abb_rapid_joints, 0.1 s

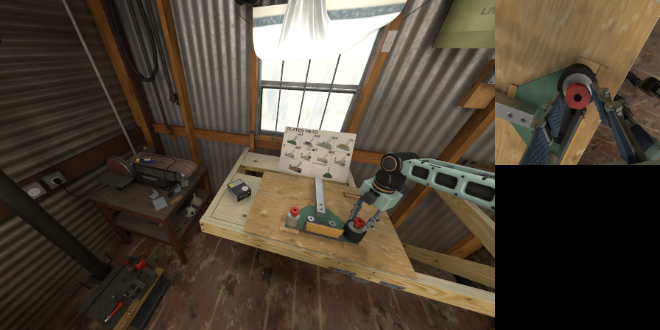R joints 41 57 69 91 -55 71 -105, 571 16 130, 1 2 -100, -60 -80 -2, 45. Torso joints 412. Base. Camera -5 182 688, 69 43 -58, 53 -85 0
MoveAbsJ [40.7,56.6,69.1,90.7,-54.6,71.2,-105.0], vmax, fine, tool0;
g_MoveTo 44.8;
Set_torso [412.2];
Set_base [0.0,0.0,0.0];

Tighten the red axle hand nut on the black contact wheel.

MoveAbsJ [42.2,59.4,73.0,91.1,-58.2,73.5,-130.5], vmax, fine, tool0;
Set_base [0.1,0.0,0.0];
